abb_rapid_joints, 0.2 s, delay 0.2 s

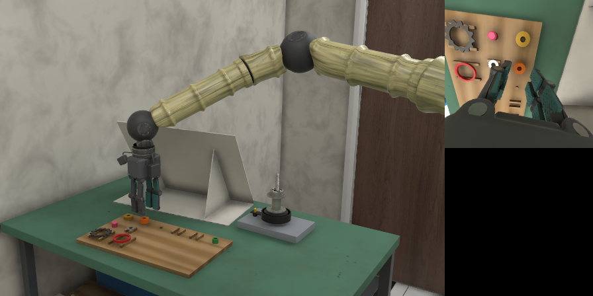R joints 105 45 47 71 -67 -64 -125, 878 -480 72, 0 1 -100, -62 -78 -1, 40. Torso joints 694. Base. Camera 602 861 614, 4 -96 -27, -100 -4 0
MoveAbsJ [105.5,45.4,46.8,71.2,-67.1,-64.1,-125.2], vmax, fine, tool0;
g_MoveTo 39.8;
Set_torso [693.8];
Set_base [0.0,0.0,0.0];

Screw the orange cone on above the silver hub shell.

MoveAbsJ [104.3,44.9,46.7,69.9,-66.7,-63.4,-126.0], vmax, fine, tool0;
